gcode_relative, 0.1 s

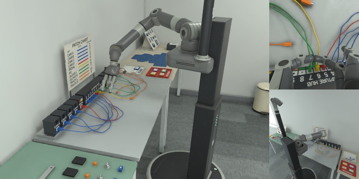R 607 102 81, 1 24 -97, -26 94 23, 0, tips 0 -13 158, 30 97 175, 0 8 160, -30 97 175. Base. Camera -403 1521 820, 45 -80 -40, -87 -50 1

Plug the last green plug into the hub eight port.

G91 G1 X10.0 Y-6.8 Z-4.1
M100 (ring) 0.0 -1.0 0.5
